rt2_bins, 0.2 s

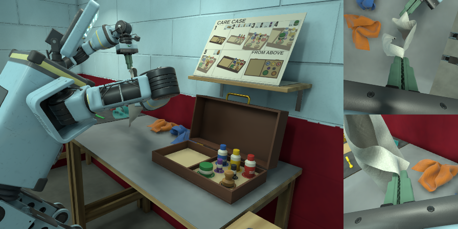R 538 -57 202, 51 81 -30, 85 -53 1, 2. L 531 66 384, 1 -24 -97, -100 0 -1, 2. Base. Camera -225 -1090 477, 66 71 -25, 74 -68 3

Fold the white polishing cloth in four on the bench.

0 127 125 131 126 130 151 255 130 131 123 129 129 128 255 128 128 128
